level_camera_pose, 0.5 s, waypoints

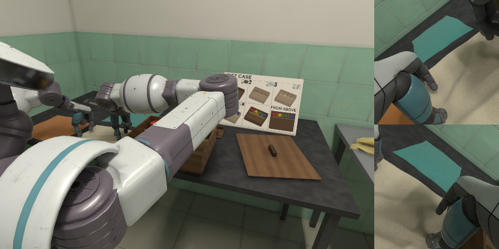R -294 512 961, -1 100 -1, 23 1 97, 29, tips 21 24 153, 22 92 155, 9 54 93. L -485 520 998, 1 100 1, -38 1 -92, 27, tips 21 -25 153, 22 -91 154, 8 -54 93. Base. Camera 1334, 1 43 90, 100 -3 0
R426628490499600499523501597029t500500500i500500500m500500500 L379630499501600501462501408027t500500500i500500500m500500500 B500500500

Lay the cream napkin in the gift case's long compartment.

R426628488500600501523499597028t500501500i500498500 L379630499501600501462501408028
